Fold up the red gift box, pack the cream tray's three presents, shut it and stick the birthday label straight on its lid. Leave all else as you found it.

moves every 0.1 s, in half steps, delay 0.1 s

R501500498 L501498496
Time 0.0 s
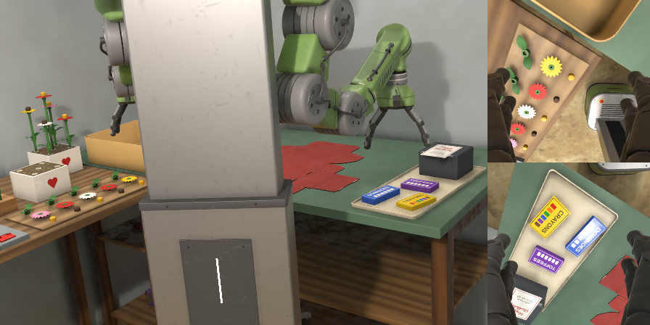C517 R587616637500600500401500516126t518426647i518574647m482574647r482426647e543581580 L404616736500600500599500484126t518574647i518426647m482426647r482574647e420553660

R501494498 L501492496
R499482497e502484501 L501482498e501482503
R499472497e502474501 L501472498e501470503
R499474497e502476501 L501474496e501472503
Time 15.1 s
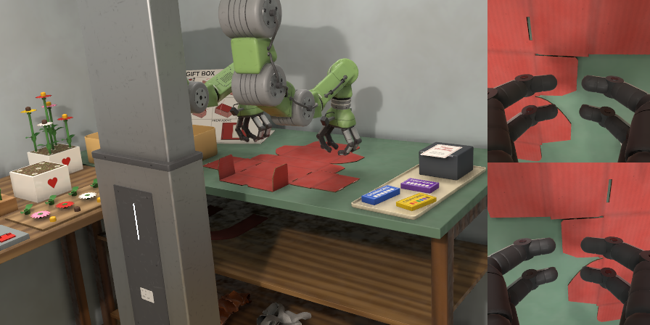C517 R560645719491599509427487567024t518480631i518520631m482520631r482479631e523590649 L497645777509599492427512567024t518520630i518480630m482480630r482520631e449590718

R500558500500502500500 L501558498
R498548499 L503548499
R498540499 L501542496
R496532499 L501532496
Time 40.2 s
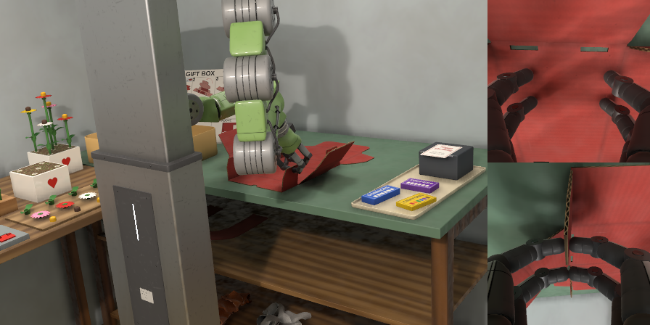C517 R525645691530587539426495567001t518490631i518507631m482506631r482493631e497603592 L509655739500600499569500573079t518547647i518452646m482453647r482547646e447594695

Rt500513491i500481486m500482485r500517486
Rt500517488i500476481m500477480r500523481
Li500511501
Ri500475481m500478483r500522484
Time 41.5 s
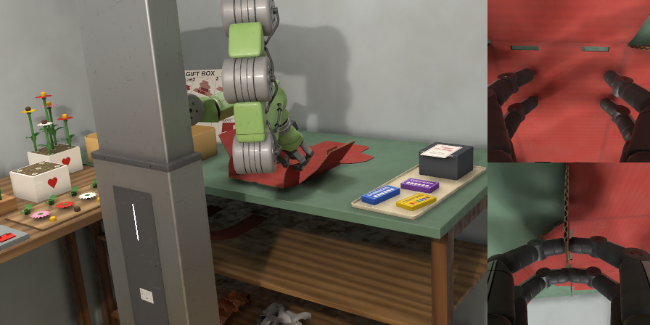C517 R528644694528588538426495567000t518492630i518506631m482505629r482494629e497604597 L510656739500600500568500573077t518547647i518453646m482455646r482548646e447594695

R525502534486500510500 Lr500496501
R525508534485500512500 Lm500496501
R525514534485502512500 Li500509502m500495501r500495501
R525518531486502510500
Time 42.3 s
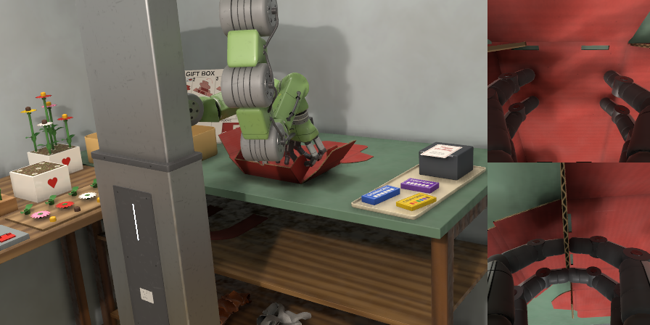C517 R536647705514597518427497568000t518492629i518506630m482505629r482494629e503604624 L510655739500600500568500573077t518547647i518454647m482455647r482548647e447594695

R513532513489500509500 Lm500493500
R509530508491500506500 Li500509501
R504526505495502504500
Lm500497500r500495501
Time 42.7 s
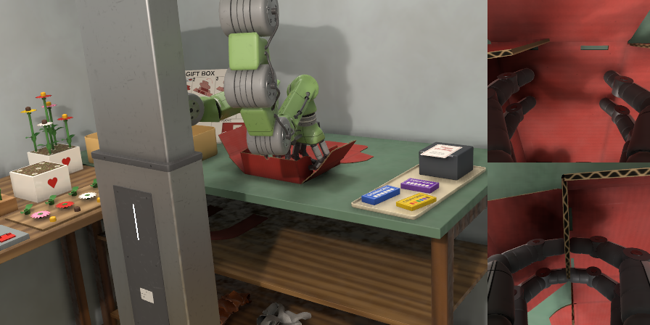C517 R539652708507599511427498568000t518492629i518506630m482505629r482494629e506603632 L510655739500600500568500573078t518547647i518453647m482451647r482547646e447594695

R499512497
Lm500498500
hold
R497510498 L491520496
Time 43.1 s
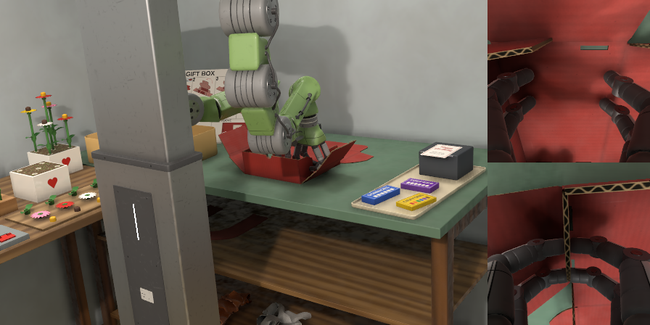C517 R539653708506599510427497569000t518492629i518506630m482505629r482494629e507603632 L510655739500600500568500573078t518547647i518453646m482451647r482547646e447594695

L491486496499500502500m500499500
L492442497497500505500m500501500
L499406502496500502500i500498500m500503500r500499500
L500400493495498504500i500493499r500503500
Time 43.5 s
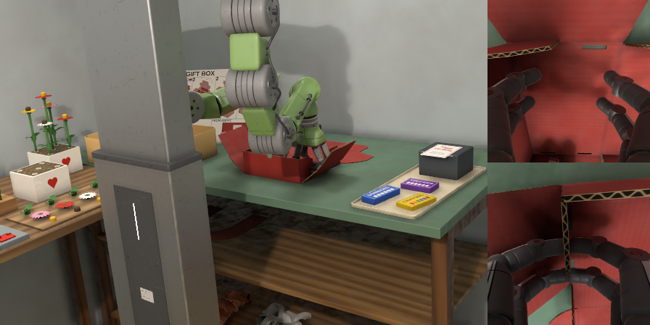C517 R539654709506599509427498569000t518492629i518506630m482505629r482494629e507603632 L509648739498600498568503573070t518547647i518461648m482450647r482543647e447592695

L503416471494496506500i500492499
L508438450494496506500
L508464431495498504500
L507486425495498504500
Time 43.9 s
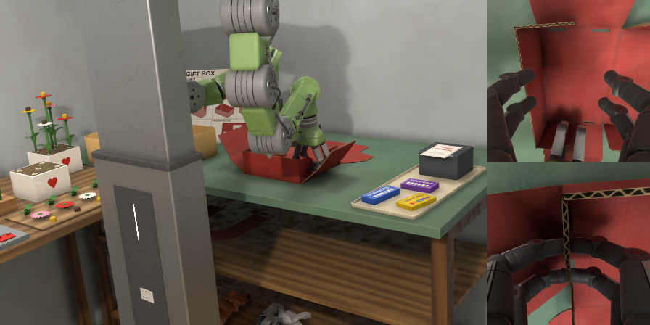C517 R539654709506599510427498569000t518492629i518506630m482505629r482494629e507603632 L510632731495600494567508574077t518547647i518454647m482453647r482546647e449585695

L499520441
L492550466
L495574487
L502584501
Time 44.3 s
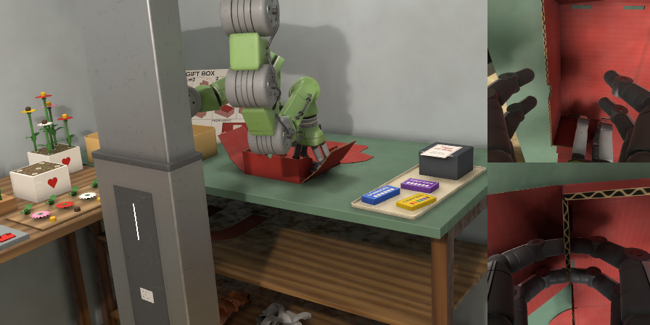C517 R539654708506599510427498569000t518492629i518506630m482505629r482494629e507603632 L509638720493599492566510574078t518547647i518453647m482453647r482546647e446587691

L506574506
Rt500512492i500480486m500482487r500517488 L507560507
Rt500504498i500492496m500493497r500507497 L506546509
Rt500499500i500500501m500500501r500500501 L504538508
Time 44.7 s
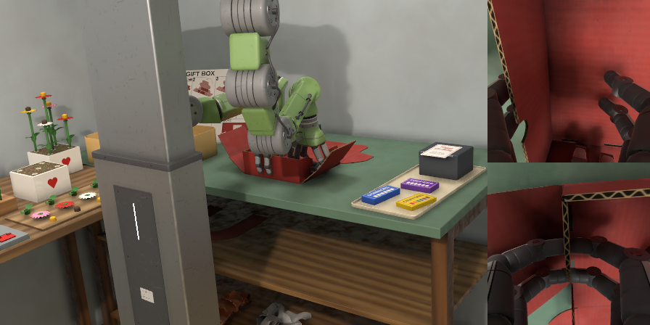C517 R539654709506599510427498569000t518492629i518506630m482505629r482494629e507603632 L511654722493599492566511574078t518547647i518453647m482453647r482546647e446594691

Rt500498500i500501500m500501500r500499500 L499526502r500504500
R499500497497500501500t500498500i500502500m500502499r500498499 L497524498r500507500
R505468503492498509500t500498500i500503500m500502499r500498499 Lt500503500m500502500r500508500
R513434513485498514500t500494500i500507499m500507499r500495499 Li500503500r500509500
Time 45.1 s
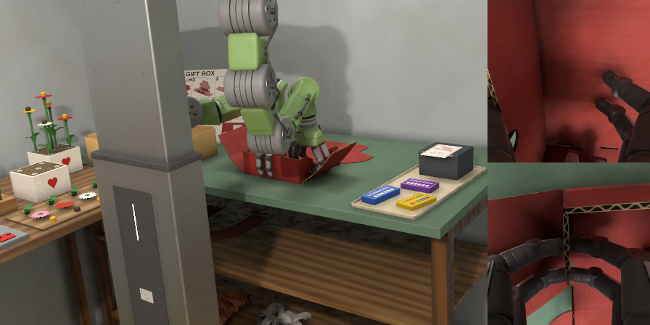C517 R539653708505600508427498569002t518490630i518508631m482507630r482492629e507603632 L512655723495600494566508575078t519545646i518451646m482452646r482542646e447595691

R527430528480498518500t500490500i500511499m500511500r500490500 Lt500503500r500510500
R540444544479498520500t500493501m500510501r500491501 Lr500511501
R558462561479498520500i500506500m500507501r500493501 Lt500504501i500503501r500511501
R567478569480498518500 Li500503501m500502501r500512501
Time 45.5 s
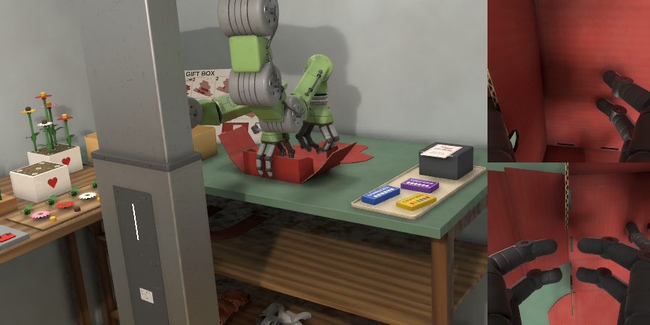C517 R545640714491599494426497568020t518481630i518518630m482516630r482484630e515594648 L512655722496600494566507575078t519546646i518452646m482452646r482543646e447595691

R563486564484498516500r500498501 Lr500513501
R556490557487498513500e561418585 Lr500513501
R550494551489498512500e557404580 Lt499505501i500503501m500502500r500514501
R534496532494500506500e537432552 Lt499506501
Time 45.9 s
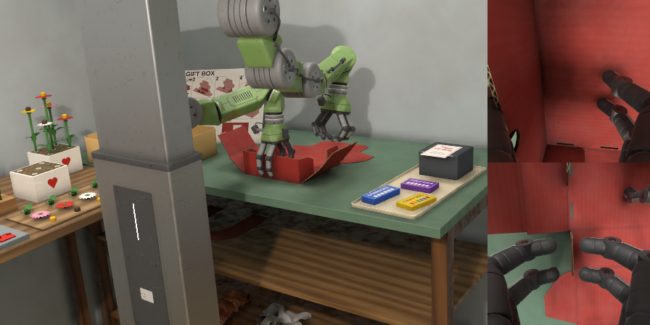C517 R558637727479596481426497567022t518481631i518519630m482518630r482481630e531577670 L512655722496600494566507575076t519545647i518453647m482453647r482544646e446595691

Lr500515501
Lt499507500i500503500r500515500
R501502503502500501500 Lr500516500
R501502503
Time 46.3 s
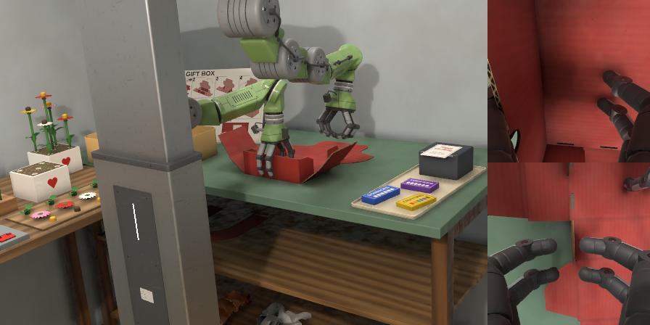C517 R560636729478595480426497567022t518481631i518519630m482518630r482481631e536568676 L512655722496600494566507575077t518546647i518454647m482454647r482545647e446596691

Rt500501500i500499500m500499500r500501500 L497524501t499505500r500516500
R504516501 Lr500517500
R504532501t500502500r500502500 Lt500504500
R504540501500498500500t500501499i500499499m500499499r500502499 Lr500518499
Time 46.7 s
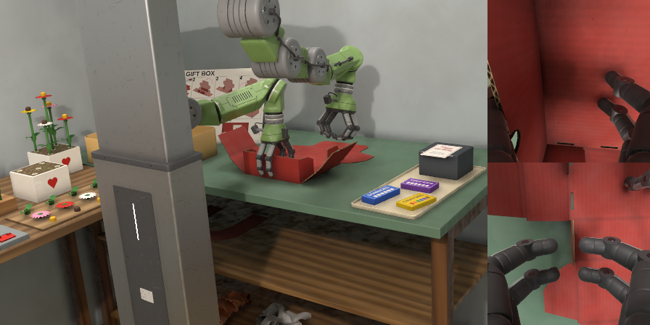C517 R560638729477595480426496567020t518482631i518518630m482518630r482482631e536568677 L512655722497600494566507575078t518548647i518454647m482454647r482545647e446596691

R504540501t500504498i500495498m500495498r500505498 Li500501500
R503528502t501500500i500499500m500499500r500501500 Lt500503500m500501500r500519499
Rt500502499i500496499m500496499r500504499 Lm500501500
Rt500499501i500501501m500501501r500500501 Lm500499500
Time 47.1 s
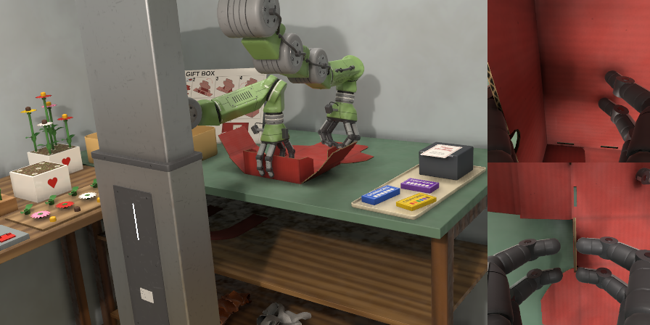C517 R561645729477595480425496566015t518484630i518515629m482515629r482485630e537569678 L512655722497600494566507575079t518548647i518454647m482454647r482546646e446596691

Rt500502499i500496499m500496499r500504499 Lm500499500r500518499
Rt500502501i500498501m500498501r500502501 Lt500502499i500501500r500519499
Rt500504501i500496501m500496501r500504501
Rt500504501i500497501m500497501r500504501 Lt500502500m500501500
Rt500504500i500496501m500496501r500504500 Lt500499500m500501500
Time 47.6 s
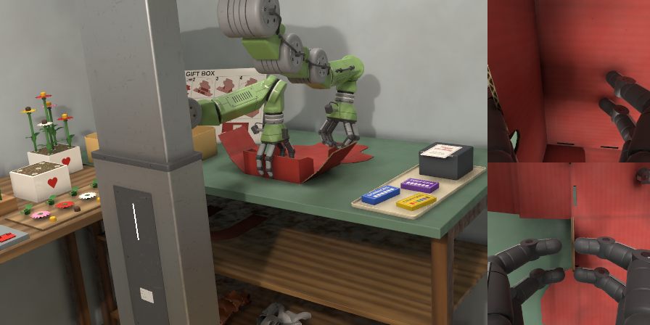C517 R561645730478595480425496566010t518486630i518513630m482513630r482488630e537569678 L512655722497600494566507575081t518550646i518453646m482453647r482546646e446596691

Rt500504500i500495500m500495500r500505500 Lt500497501i500501501
Rt500504500i500495500m500495500r500505500 Lr500520499
Rt500504500i500495500m500495500 Lt500497500
Rt500504500i500496500m500499500r500501500 Lt500496500
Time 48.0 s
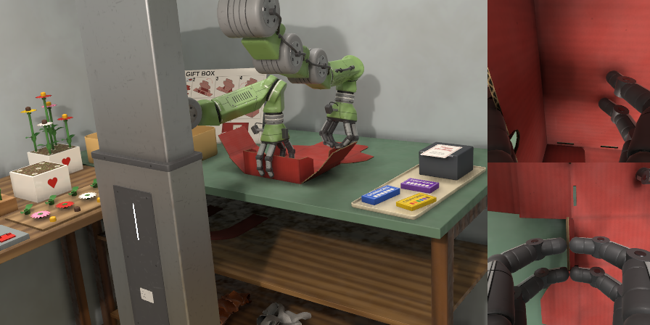C517 R561645730478595480425496566000t518491631i518508630m482508631r482493631e537569678 L512655723497600494566507575082t518549647i518452647m482453646r482546646e446596691

Rt500503497i500494496m500493496r500507496 Li500503500
Rt500509492i500486489m500484488r500516488 Li500504500
Rt500515487i500478481m500476481r500523481
Rt500513490i500480485m500479484r500521484
R499500497i500481486r500520485
R496496495t500514489i500479484m500477483r500522483 Lt500497501
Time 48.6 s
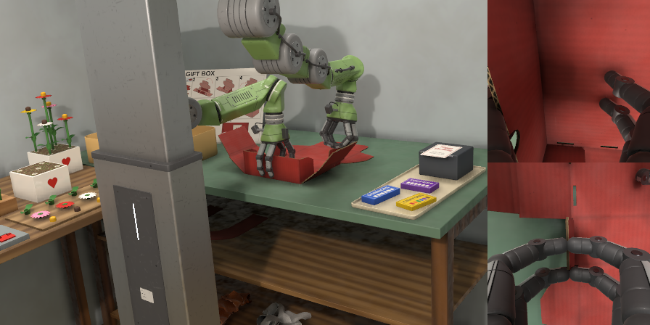C517 R561645730478595480425496566000t518493631i518506631m482508631r482493631e537569678 L512655723497600494566507575079t518547646i518453646m482453646r482547646e446596691

R491490489t500515487i500477481m500475480r500524480
R485486483501500498500 Li500503501
R480486477t501514489
R474486470501502498500i500479483m500476481r500525480 Lm500502501
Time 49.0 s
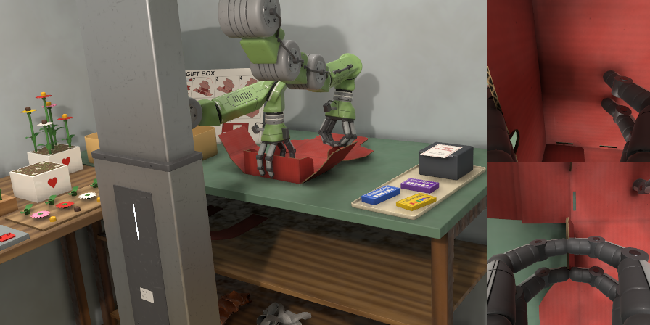C517 R559643728479596481425496566000t518494629i518504629m482507630r482493631e534573674 L512655723497600494566506575078t518546647i518453647m482452646r482550646e446596691

R471488468503502495500 Lr500514500
R467492463506500494500 Lt500499500r500513500
R464498461510500492500 Li500502500m500501500r500512500
R463506458511502491500r500525479 Lt500496500i500506500m500506500r500496501
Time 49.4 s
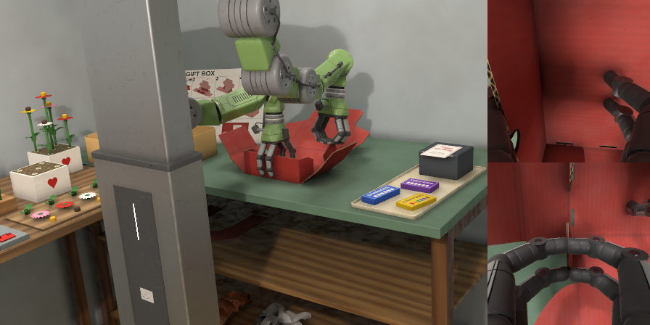C517 R553639722483597486424496565000t519494629i518504629m482507630r482493631e527580664 L512655723497600494566506574077t518547647i518453647m482453647r482552647e446596691

R463514458512502489500t499510492i500483487m500479486r500522483 Lt500494499i500509499m500509499r500489500
R466520460515502486500t499506494i500489491m500484490r500517488 Lr500488500
R477520473509502490500t499502498i500495496m500490495r500511493 Lm500509500
R490514486t500497500i500502499m500496498r500505497 Lt500494500i500510500m500510500r500487501
